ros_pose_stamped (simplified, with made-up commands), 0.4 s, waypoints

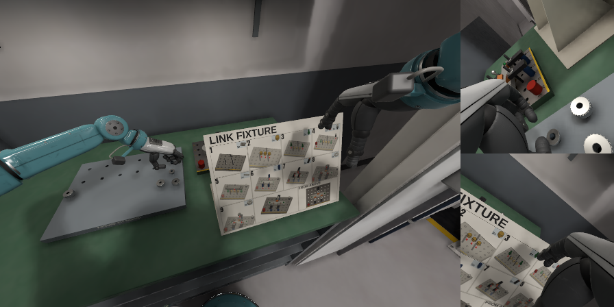R 406 -208 297, 0 0 -100, 100 0 0, 96, tips 15 -12 123, 21 106 124, 4 106 125. L 533 240 57, 0 0 -100, -44 90 0, 14, tips 17 -27 106, 17 -68 108, 6 -44 74. Base. Camera 155 2 495, 72 2 -69, 3 -100 0
right_pose: {position: {x: 0.4055, y: -0.2082, z: 0.2973}, orientation: {x: -0.707, y: -0.707, z: 0.000, w: 0.000}}
right_gripper: {position: 0.0960}
right_thumb: {thumb_x: 0.0150, thumb_y: -0.0120, thumb_z: 0.1231}
right_index: {index_x: 0.0212, index_y: 0.1056, index_z: 0.1243}
right_middle: {middle_x: 0.0041, middle_y: 0.1063, middle_z: 0.1253}
left_pose: {position: {x: 0.5327, y: 0.2403, z: 0.0569}, orientation: {x: -0.226, y: 0.974, z: 0.000, w: 0.000}}
left_gripper: {position: 0.0140}
left_thumb: {thumb_x: 0.0169, thumb_y: -0.0266, thumb_z: 0.1065}
left_index: {index_x: 0.0171, index_y: -0.0678, index_z: 0.1079}
left_middle: {middle_x: 0.0063, middle_y: -0.0436, middle_z: 0.0739}
base: {forward: 0.0000, left: 0.0000, turn_left: 0.000}

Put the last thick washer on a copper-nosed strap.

right_pose: {position: {x: 0.4054, y: -0.2082, z: 0.2974}, orientation: {x: -0.707, y: -0.707, z: 0.000, w: 0.000}}
left_pose: {position: {x: 0.5315, y: 0.2399, z: 0.0268}, orientation: {x: -0.226, y: 0.974, z: 0.001, w: 0.001}}
left_gripper: {position: 0.0127}
left_thumb: {thumb_x: 0.0169, thumb_y: -0.0276, thumb_z: 0.1065}
left_index: {index_x: 0.0171, index_y: -0.0676, index_z: 0.1077}
left_middle: {middle_x: 0.0063, middle_y: -0.0438, middle_z: 0.0737}
